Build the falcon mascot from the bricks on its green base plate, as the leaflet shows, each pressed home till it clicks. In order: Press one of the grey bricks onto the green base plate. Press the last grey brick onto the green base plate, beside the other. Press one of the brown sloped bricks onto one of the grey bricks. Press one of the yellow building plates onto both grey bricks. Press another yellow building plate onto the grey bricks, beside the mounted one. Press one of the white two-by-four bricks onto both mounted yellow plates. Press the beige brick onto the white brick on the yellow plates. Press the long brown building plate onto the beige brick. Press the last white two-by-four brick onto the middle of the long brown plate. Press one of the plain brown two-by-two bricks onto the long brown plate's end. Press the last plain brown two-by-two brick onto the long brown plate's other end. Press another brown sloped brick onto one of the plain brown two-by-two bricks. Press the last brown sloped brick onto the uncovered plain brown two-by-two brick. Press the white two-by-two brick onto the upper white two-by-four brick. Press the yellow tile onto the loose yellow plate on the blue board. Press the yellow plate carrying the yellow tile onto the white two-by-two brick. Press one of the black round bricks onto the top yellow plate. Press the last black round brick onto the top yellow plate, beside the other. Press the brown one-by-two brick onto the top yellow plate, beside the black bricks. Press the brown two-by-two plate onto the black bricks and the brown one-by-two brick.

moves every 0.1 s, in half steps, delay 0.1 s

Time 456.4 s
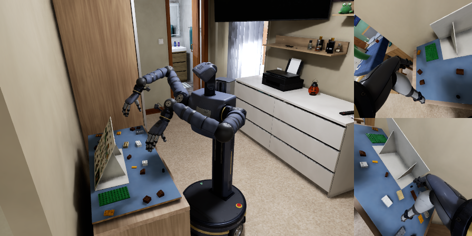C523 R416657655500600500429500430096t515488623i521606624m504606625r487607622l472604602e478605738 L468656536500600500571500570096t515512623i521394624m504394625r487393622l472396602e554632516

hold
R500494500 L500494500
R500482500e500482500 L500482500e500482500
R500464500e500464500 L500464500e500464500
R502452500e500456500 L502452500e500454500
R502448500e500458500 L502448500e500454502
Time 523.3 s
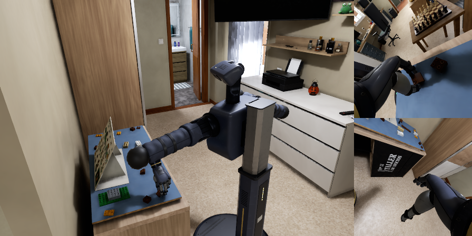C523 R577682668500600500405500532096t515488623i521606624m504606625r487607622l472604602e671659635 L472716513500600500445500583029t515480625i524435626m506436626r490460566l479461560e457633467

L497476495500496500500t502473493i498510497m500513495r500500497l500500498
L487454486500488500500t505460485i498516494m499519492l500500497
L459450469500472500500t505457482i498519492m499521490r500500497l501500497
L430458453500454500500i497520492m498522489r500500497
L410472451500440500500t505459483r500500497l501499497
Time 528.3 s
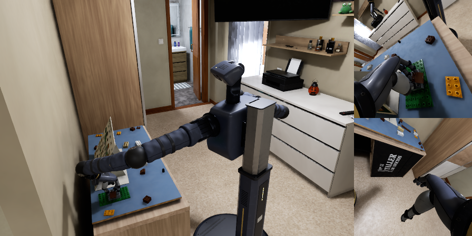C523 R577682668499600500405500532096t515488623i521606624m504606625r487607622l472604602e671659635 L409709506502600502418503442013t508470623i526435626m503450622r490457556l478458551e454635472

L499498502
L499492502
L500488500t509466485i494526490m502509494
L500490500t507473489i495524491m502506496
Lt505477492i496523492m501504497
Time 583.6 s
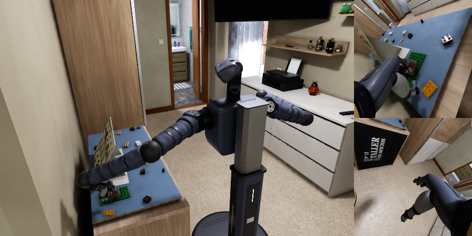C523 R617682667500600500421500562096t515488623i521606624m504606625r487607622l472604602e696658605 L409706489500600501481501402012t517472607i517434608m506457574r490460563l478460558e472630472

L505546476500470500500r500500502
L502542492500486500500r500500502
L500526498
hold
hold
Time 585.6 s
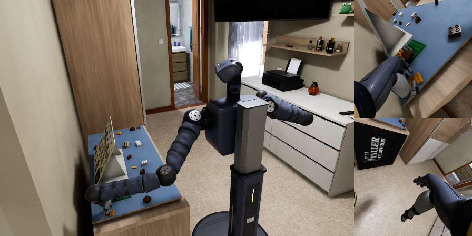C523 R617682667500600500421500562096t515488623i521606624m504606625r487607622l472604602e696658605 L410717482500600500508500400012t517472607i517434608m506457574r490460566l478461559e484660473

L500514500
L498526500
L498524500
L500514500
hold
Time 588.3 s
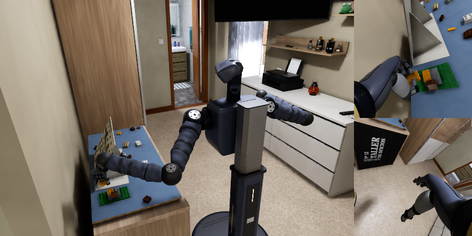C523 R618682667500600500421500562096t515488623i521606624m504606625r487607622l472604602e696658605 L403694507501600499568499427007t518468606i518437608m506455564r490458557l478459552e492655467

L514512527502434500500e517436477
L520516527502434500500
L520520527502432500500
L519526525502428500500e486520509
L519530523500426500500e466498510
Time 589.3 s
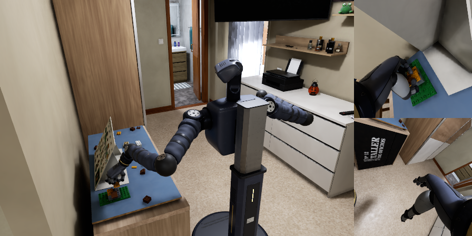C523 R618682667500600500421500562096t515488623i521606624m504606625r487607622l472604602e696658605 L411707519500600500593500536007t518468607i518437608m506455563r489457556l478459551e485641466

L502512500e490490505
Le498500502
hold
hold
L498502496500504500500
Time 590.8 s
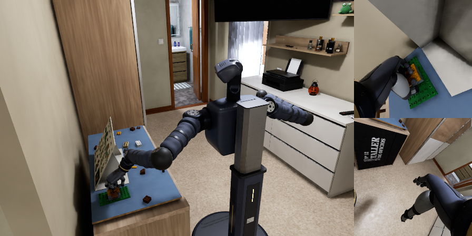C523 R618682667500600500421500562096t515488623i521606624m504606625r487607622l472604602e696658605 L410713517500600500594500533007t518468607i518437608m506455563r489457556l478459551e482634467

L500520500
L502530500
L502540498
L500544498
L500544498
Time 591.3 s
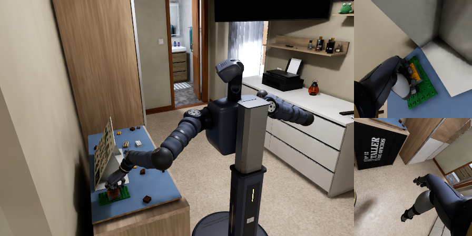C523 R618682667499600500421499561096t515488623i521606624m504606625r487607622l472604602e696658605 L410715517497600500594502533007t518468605i518436606m506455563r489457556l478459551e481635467

L500536498
L498522498
L498512498
L500504498
L500502500
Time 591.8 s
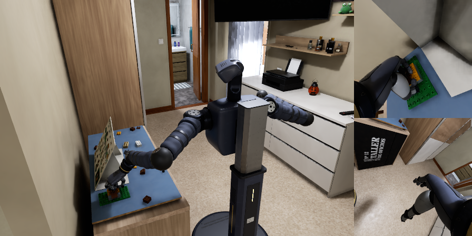C523 R618682667499600500421500562096t515488623i521606624m504606625r487607622l472604602e696659605 L410715517498600501594502533008t518468605i518436606m506455563r489457556l478459551e481635467

hold
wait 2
L500502500
hold
L502510498
L502522498
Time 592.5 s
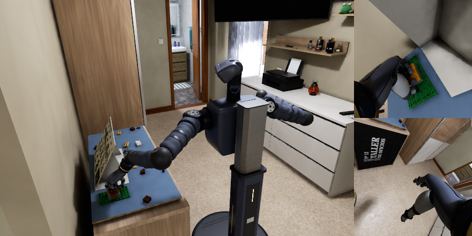C523 R618682667500600500421500562096t515488623i521606624m504606625r487607622l472604602e696658605 L410714517499600501594501533007t518468606i518437607m506455563r489457556l478459551e481634467

L502536498
L500550498
L500552498
hold
L498536498
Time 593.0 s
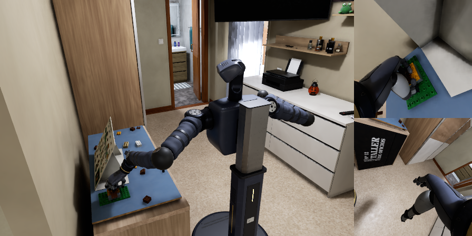C523 R619683667499600500421499561096t515488623i521606624m504606625r487607622l472604602e695658605 L410715517496600501594504533008t518468604i518435605m506455563r489457556l478459551e480635467

L498520498e500504500
L500510498
L500502498
hold
L500504500
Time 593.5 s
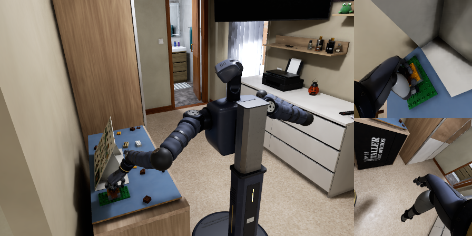C523 R618682667500600500421500562096t515488623i521606624m504606625r487607622l472604602e696659605 L410715517499600501594501533007t518468606i518437607m506455563r489457556l478459551e481635467

hold
hold
L500500500
L500494500
L500488500t501489494i502511495r500499499
L502486500t500493496i501507497l500499500
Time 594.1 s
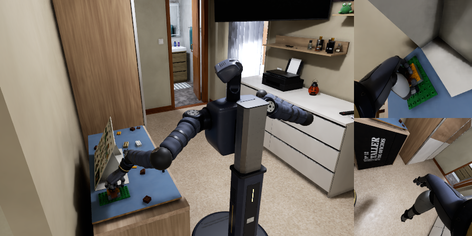C523 R617682667500600500421500562096t515488623i521606624m504606625r487607622l472604602e696658605 L410714517499600500594500533007t518468607i518437607m506455563r489457556l478459551e481634467

Lt500494497i501506498
hold
Li501506497
hold
hold
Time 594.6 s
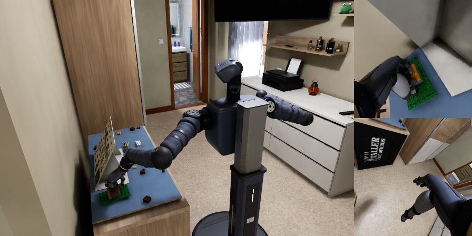C523 R617682667500600500421500562096t515488623i521606624m504606625r487607622l472604602e696658605 L410712517500600500594500533007t518468607i518437608m506455563r490457556l478458551e482633467

hold
L500504500
L500512500
L500520500
L500528500
L502538500
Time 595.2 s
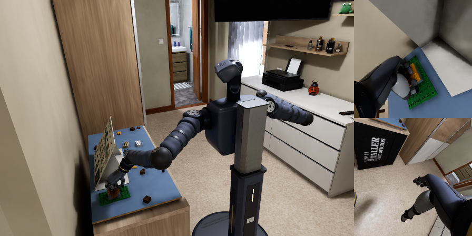C523 R618682667500600500421500562096t515488623i521606624m504606625r487607622l472604602e696658605 L410714517499600500594501533008t518469607i518437607m506455563r490457556l478458551e481634467

L500550500t500493497i501507498
L500552498t500492498i501509499
Lt500491498i501510499
L498536498t501490498i502512499
L498522498t501489497i502513498
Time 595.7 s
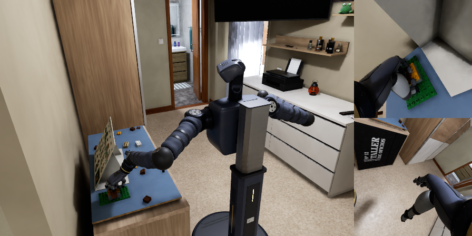C523 R619683667499600500421499561096t515488623i521606624m504606625r487607622l472604602e695658605 L410715517496600500594504533008t518468604i518435605m506455563r490457556l478458551e480636467

L498510498t501488496i502513497
L500504498
L500502500
hold
hold
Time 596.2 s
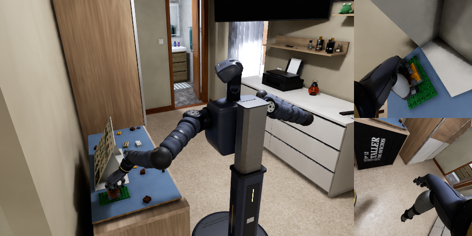C523 R618682667500600500421500562096t515488623i521606624m504606625r487607622l472604602e696658605 L410715517499600500594501533008t518469606i518437607m506455563r490457556l478458551e481634467

hold
L502502500t500493497i501506498
L502498500t500500499i500501500e506506498
L500494500t500501500i500499500e506506498
L500490500e502494498
L500486500e502492498
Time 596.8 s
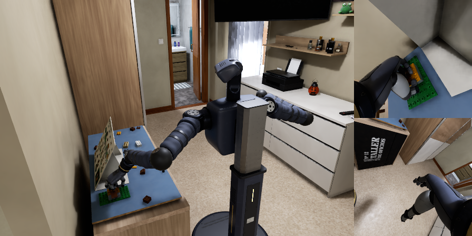C523 R617682667500600500421500562096t515488623i521606624m504606625r487607622l472604602e696658605 L410714517499600500594500533008t518470607i518437607m506455563r490457556l478458551e481635467

L500486500m500501503r500502502l501501502
Lm500501507r500501504l500501502
Li500500501m500502507r500502507l501502505
L500500500m500500506l501503504
Lm500500505r500500503l501501505
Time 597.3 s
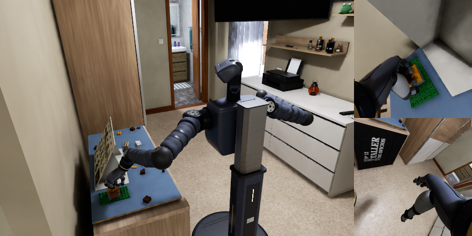C523 R618682667500600500421500562096t515488623i521606624m504606625r487607622l472604602e696658605 L410711517500600500594500533008t518470607i518436608m506457570r490459561l478460555e482633467

L502500498t500497500i500503500r500501504l501501504
L504500492t500496499i500503499r500501503
L505500488t499497500i500502500
L503502490t500497498i501503498e504490498
L502506496t499500500i500501500e496486500
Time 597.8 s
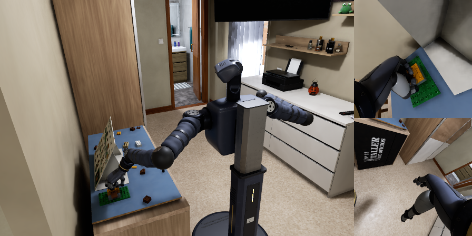C523 R618682667500600500421500562096t515488623i521606624m504606625r487607622l472604602e696658605 L411711515500600500594500533004t517466606i518439608m506457574r490460566l479461560e483633466

Lt500499499i500503499
Lt500502501i499499501
Lt500501501i500499501
hold
hold
L498506500
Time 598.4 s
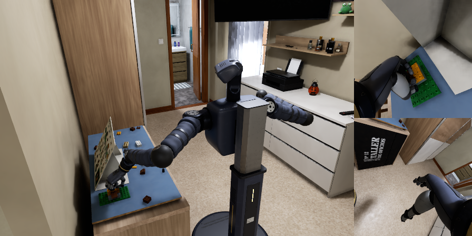C523 R618682667500600500421500562096t515488623i521606624m504606625r487607622l472604602e696659605 L411712515500600500594500533004t517467607i518439608m506457574r490460566l479461560e483631466

L498512500
L500514500
L502514500
L502516502
L502518502
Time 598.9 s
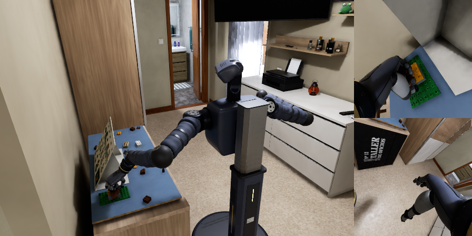C523 R618682667499600500421500562096t515488623i521606624m504606625r487607622l472604602e696658605 L411714515499600500594501533003t517466606i518439607m506457574r490460566l479461560e482632466

L500518500
L500520500t501501501i499500502
Lt501499501i500500501
L500522500t501497500i500502500m500500498r500499498l500499498
Lt501495499i500504499m500500497r500500497l501500497
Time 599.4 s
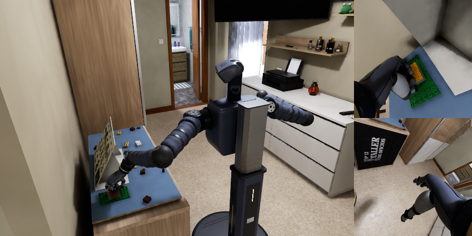C523 R618682667499600500421499561096t515488623i521606624m504606625r487607622l472604602e696659605 L411714515498600501594501533003t517466605i518439606m506457574r490460566l479461559e482632467

L500522500t502494499i501505499m500500497r500500497l501500497
Lt502494499i501504500m500500497r500500497l501500497
Lm500500497r500500497
L502518500t500500502m500500497r500500497l500500498
Lt500502502i499500502m500500497r500499497l500500498
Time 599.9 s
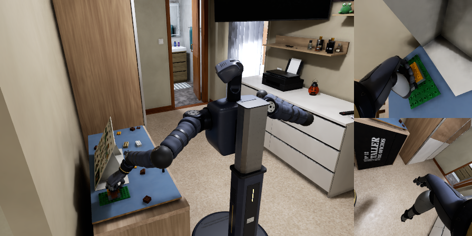C523 R618682667499600500421499562096t515488623i521606624m504606625r487607622l472604602e696659605 L410715515498600500594502533000t518459602i519444603m507457569r490460561l479461555e482633467

L498502500500500498500t500503503i499499503r500500498
L500494500t500505503i499498503m500500501r500500501l501500500
L502490500500500498500t500508503i499495503m500500502r500500503l500500503
L504486500t500509504i499493503m500500507r500500504
L504484502t499507502i499495501
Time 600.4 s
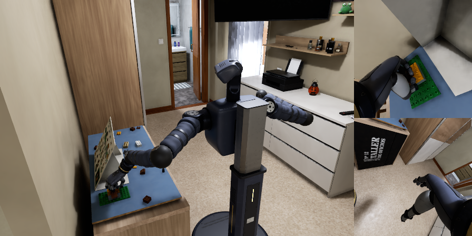C523 R617682667500600500421500562096t515488623i521606624m504606625r487607622l472604602e696659605 L411713515499600500594501533002t518465605i518440607m507457568r490460561l479461555e482632466

L502478500t499503500r500500502l500500502
L498468500i500499500r500500502
L500454500r500500502l500500502
L500448500r500500502
L500466500l501500502
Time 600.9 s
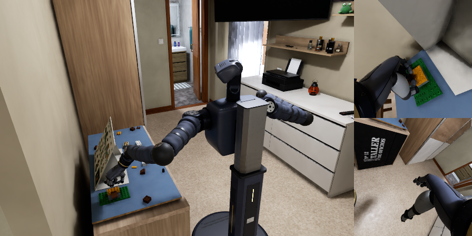C523 R617682667500600500421500562096t515488623i521606624m504606625r487607622l472604602e696659605 L411704515499600500594501533008t517470606i518436608m507457574r490460565l478461558e484628465

L500488500r500500501
hold
hold
hold
Lt501503505i499496506m499500505
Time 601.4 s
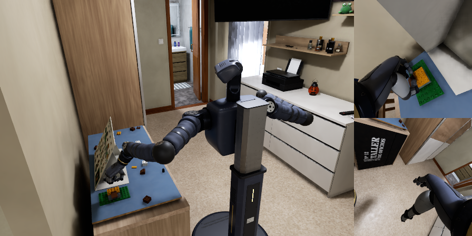C523 R617682667500600500421500562096t515488623i521606624m504606625r487607622l472604602e696659605 L411701515499600500594500533008t517470606i518436608m507457574r490460566l479461560e485626465

Lt501514514i500483515m499498521
Lt502530517i500469516m498477542
Lt500533512i503466508m500444544
Lt497527503i505480502m501446527
Li506493500m502462508
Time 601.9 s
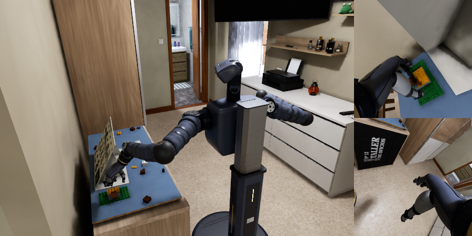C523 R617682667500600500421500562096t515488623i521606624m504606625r487607622l472604602e696659605 L411701515499600500594501533078t518503625i519400625m505420624r490460566l479461560e485626465

Lt498506498i504497499m501484499
Lm500493499
hold
Lm500499500
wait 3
L525496527500506500500t499493502i500502500m500506501e504504498
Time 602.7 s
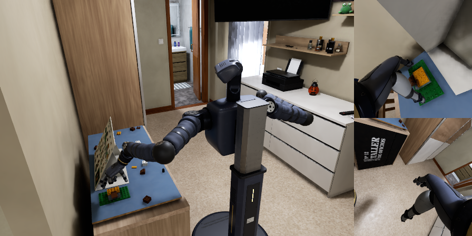C523 R618682667500600500421500562096t515488623i521606624m504606625r487607622l472604602e696659605 L411701515499600500594501533096t516512623i523398626m506394625r490460566l479461560e485626465

L553492557500514500500i500502500e502506500
L567492590500524500500i500501499m500505500e484504507
L568496616500532500500m500504499e455506522
L559500631500538498500t500499500i501496498e430508536
L549500635500544498500i501494498m501500500e419510549
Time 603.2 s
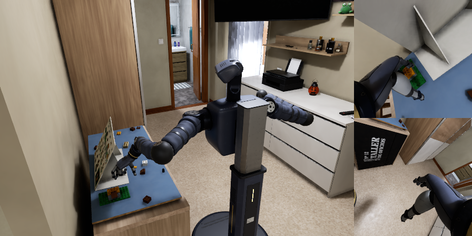C523 R618682667500600500421500562096t515488623i521606624m504606625r487607622l472604602e696659605 L424700533499600500598501517088t515505625i523405627m506401625r490460566l479461560e481627467

L540502638500546500500t500495501i500495499m500502501r500500499l500500499e407510563
L532502638500548500500t500500499i500495498m500500501r499500500l500500499e404514579
L524500641500550498500t500501499i500498498r500500501l499500500
L518502639500552498500i500499499m500499500r500500501l500500501
L510502640500552500500t500501500i501498498
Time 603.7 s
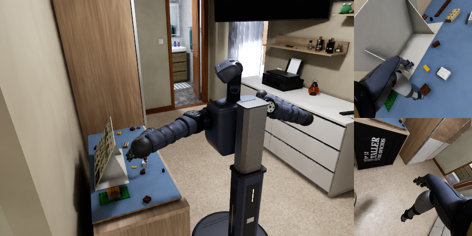C523 R618682667500600500421500562096t515488623i521606624m504606625r487607622l472604602e696659605 L434700570500600500597500474086t515504624i523403627m506402626r490460566l479461559e456630486

L504504640502552500500i501496498l501500500
L496504640502550500500i501496498
L490504641502550500500t500496501i500493498m500501500r500500499
L480504641500548500500t500489502i500496499m500504500r500500497l500500498
L470506640500544500500t501483502i499500500m500508500l500500497e472494614
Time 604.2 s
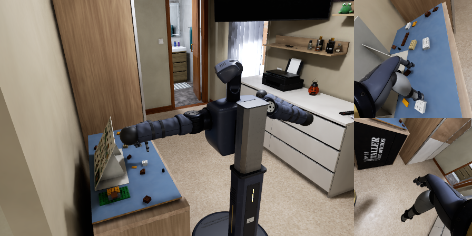C523 R618682667500600500421500562096t515488623i521606624m504606625r487607622l472604602e696659605 L435701608500600500574500432086t515504625i524404627m506402626r490460566l479461560e439630515

L461508634502540500500t500504499i500496498m500499499r500500501l500500501e482490613
L453508625504536500500i501497498l500500502e490492609
L448512603502526502500i501496498m500495500e499500596
L446514581502518502500e504506578
L461524548502512500500i500496498e505506554
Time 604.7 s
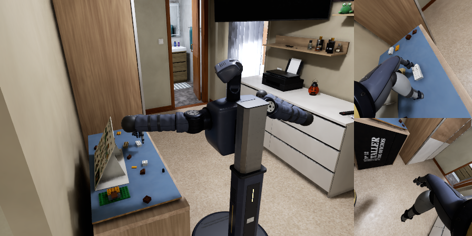C523 R618682667500600500421500562096t515488623i521606624m504606625r487607622l472604602e696659605 L425704643500600499546499411085t515503625i523404627m506402625r490460566l479461560e435628545

L475532519i500496498e504510530
L486522501502500502500t500497501i500493498m500501500
L494508496t500491501i500496499m500504500r500500498l500500498
Lt500486502i500499500m500507500r500500497l501500497
Lt500488501i500501500r500500497
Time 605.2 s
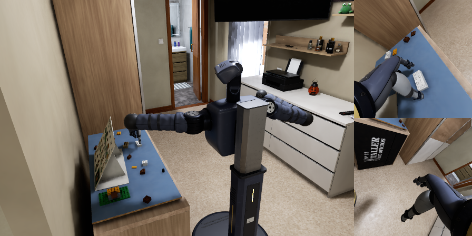C523 R617682667500600500421500562096t515488623i521606624m504606625r487607622l472604602e696659605 L419709650500600500541500409083t515501625i523402627m506403626r490460566l478461559e436630553

Lt500508499i501499499m500496500r500500502l500500501
Lt500513498r500500502l500500502
L500506500t500505499i500500499m500505500r500500502l500500502
L500520500t500499499i500502499m500504499
L502528502t500497500m500504500
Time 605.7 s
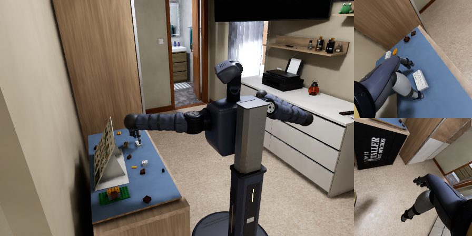C523 R618682667500600500421500562096t515488623i521606624m504606625r487607622l472604602e696659605 L419710650500600500541500409083t515502625i524403626m506404626r490460566l479461559e436630553

L500528500t500497500i500503500m500505500
L500520500t500496500i500505500
L500512500i500505500m500505500
L500506502t500497500i500504500m500505500
L500502500t500497500i500505500m500505500
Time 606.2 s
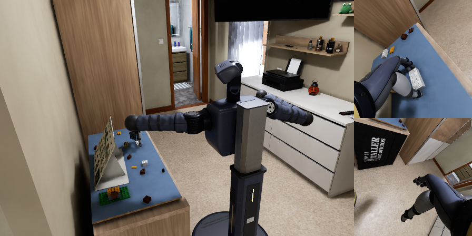C523 R617682667500600500421500562096t515488623i521606624m504606625r487607622l472604602e696659605 L419716650500600500541500409070t515496625i524409625m506413625r490460566l479461559e436633555

Lt500496500i500505500m500505500
Li500504500m500505500
Lt500501500i500505500m500500499
Lt500502500i500505500
L504488498i500505500m500499500
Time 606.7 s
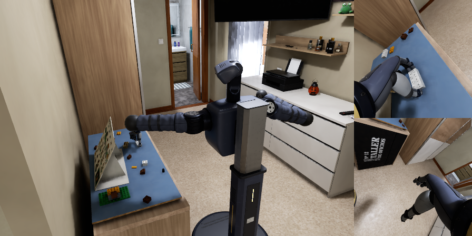C523 R617682667500600500421500562096t515488623i521606624m504606625r487607622l472604602e696659605 L419716650500600500541500409062t515494625i524416625m506418626r490460566l479461559e437633555

L508470492i500505500
L523458477t500492500i500503500m500503500
L544460454t501475498i499509499m500511498r500499498l500500498
L555466441t503460493i498517497m500518495r500500497l501500497
L551470445t503458491i498521496m500519495r500500497
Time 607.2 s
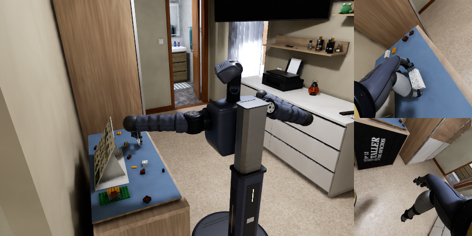C523 R617682667500600500421500562096t515488623i521606624m504606625r487607622l472604602e696659605 L424709644500600500541500409059t515493625i524419626m506419625r490460565l479461559e435630547

L542474458t503457490i498524495m499521494r500500497l501499497e499488454
L530478470r500500497
L519486481m499521494r500500497l500500498
L508494492r500500497l500500498
hold
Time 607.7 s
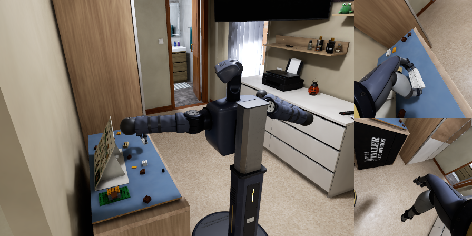C523 R618682667500600500421500562096t515488623i521606624m504606625r487607622l472604602e696659605 L434702634499600500541500409057t515492625i523420625m506420625r490460561l479460555e435628535

Lt504457489r500499497l500499498
hold
L500500500500502500500 B502500505
Lr499499499l500499499 B510500520
B518501538
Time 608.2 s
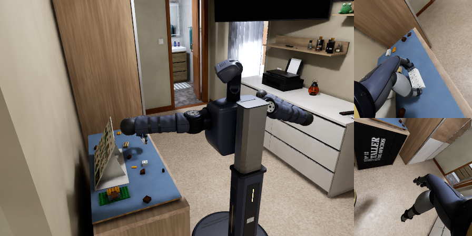C523 R617682667500600500421500561096t515488623i521606624m504606625r487607622l472604602e695659606 L434702633500600500541500409057t515492625i523420625m506420625r490459557l479459552e435628535

R494502504 L494504502 B524501549
Lr500498499 B524501548
B519501537
B510500520
L506494497
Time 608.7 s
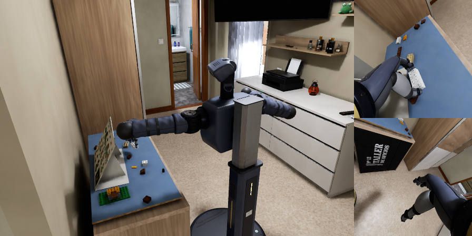C523 R592682682500600500412500548096t515488623i521606624m504606625r487607622l472604602e680658633 L417703620500600500554500416057t515492624i523420625m506420625r490457556l478459551e434628523

R506498497 L506496499
hold
hold
L498502502
R500500500
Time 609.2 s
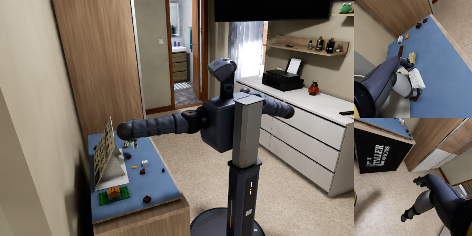C523 R592682682500600500412500548096t515488623i521606624m504606625r487607622l472604602e679659634 L416702620500600500555500416057t515492624i523420625m506420625r490457556l478459551e434628522

hold
hold
hold
L508466497500510500500
L521428492500524500500
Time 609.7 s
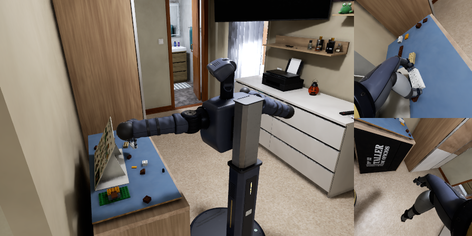C523 R592682682500600500412500548096t515488623i521606624m504606625r487607622l472604602e679659634 L416702620500600500555500416057t515492624i523420625m506420625r490457556l478459551e434628522

L546406481500540500500
L570406470500550500500
L583414457500558500500
L588426450498564498500
L587438441498568498500
